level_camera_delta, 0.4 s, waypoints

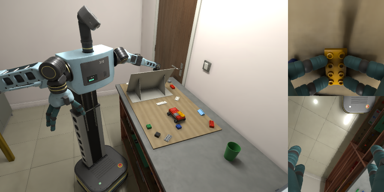R -304 449 522, 0 100 0, 65 0 76, 112, tips 19 -66 131, 19 66 131, -19 66 131, -19 -66 131. L 153 829 1551, 0 100 0, 86 0 50, 21, tips 19 18 108, 19 -19 108, -19 -19 109, -19 19 108. Base. Camera 1702, 2 53 85, 100 -4 0

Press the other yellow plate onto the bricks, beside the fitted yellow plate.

R501500500i500500500m500500500 L500493500500500500484t500497499i500503498m500504498r500496498 B500500500
